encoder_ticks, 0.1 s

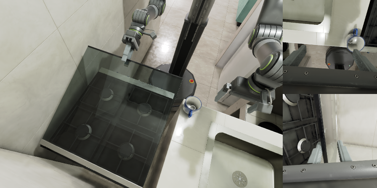R joints 3 2 109 2 -49 -89, 585 -237 217, 89 2 -46, 46 0 89, 35. L joints 48 11 68 13 -115 8, 641 235 253, 0 0 -100, 0 -100 0, 110. Torso joints 917. Camera 1006 -5 748, -47 -16 -87, -38 92 4
2082,2073,3292,2072,1488,1033,35,2595,2175,2820,2201,743,2141,110,917

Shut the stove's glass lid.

2029,2055,3232,2077,1597,1007,34,2595,2175,2819,2200,744,2141,110,917
